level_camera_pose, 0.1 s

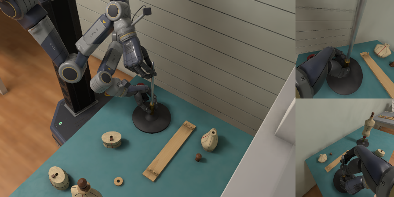R 19 721 729, 58 81 -8, -14 0 -99, 4, tips 15 37 124, 24 54 126, 6 56 125, -10 43 56, -22 42 51. L 20 928 730, 51 74 -43, -64 0 -77, 16, tips 15 -31 124, 24 -62 125, 6 -62 125, -10 -40 66, -21 -39 60. Base. Camera 989, 1 77 64, 100 -1 0
R505680432558581492486500401004t500500500i500500500m500500500r500500500l500500500 L505732433551574457436500423016t500500500i500500500m500500500r500500500l500500500 B500500500

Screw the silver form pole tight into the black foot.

R505680432558581492486500401008t500497500i500503500m500503500r499499500l501499500 L505732433551575457436500423011t500501500i500505500m500505500
